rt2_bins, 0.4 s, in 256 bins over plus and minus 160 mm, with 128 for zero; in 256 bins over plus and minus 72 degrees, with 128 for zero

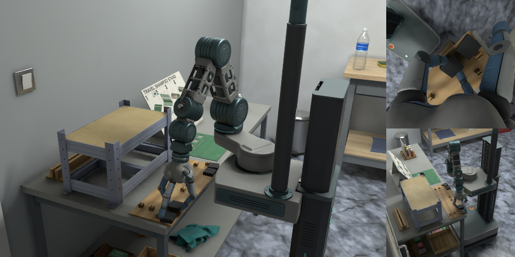R 269 230 34, 0 15 -99, 100 -1 0, 36, tips 0 -23 156, 112 0 148, 0 32 158, -114 0 146. Base. Camera -262 1274 791, 38 -84 -38, -91 -42 1

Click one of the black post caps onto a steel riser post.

0 134 106 192 131 127 117 221 128 120 133 121 128 132 128 139 136 134 128 132 128 128 128
